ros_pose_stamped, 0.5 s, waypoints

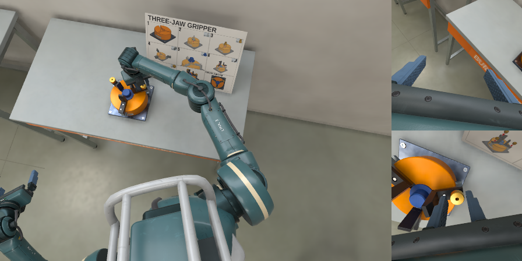R 627 -166 119, 0 0 -100, -20 -98 0, 34. L 488 384 239, 74 -6 -67, -8 -100 0, 110. Base. Camera 108 -102 1079, 22 -14 -97, -56 -83 -1
right_pose: {position: {x: 0.6270, y: -0.1662, z: 0.1190}, orientation: {x: 0.995, y: -0.101, z: 0.001, w: 0.001}}
right_gripper: {position: 0.0341}
left_pose: {position: {x: 0.4876, y: 0.3842, z: 0.2387}, orientation: {x: 0.913, y: -0.037, z: 0.406, w: 0.018}}
left_gripper: {position: 0.1100}
base: {forward: 0.0000, left: 0.0000, turn_left: 0.000}

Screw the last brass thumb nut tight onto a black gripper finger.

right_pose: {position: {x: 0.6268, y: -0.1664, z: 0.1222}, orientation: {x: 0.955, y: 0.295, z: 0.001, w: 0.001}}
left_pose: {position: {x: 0.4878, y: 0.3843, z: 0.2387}, orientation: {x: 0.913, y: -0.037, z: 0.406, w: 0.018}}
base: {forward: 0.0001, left: 0.0001, turn_left: 0.000}
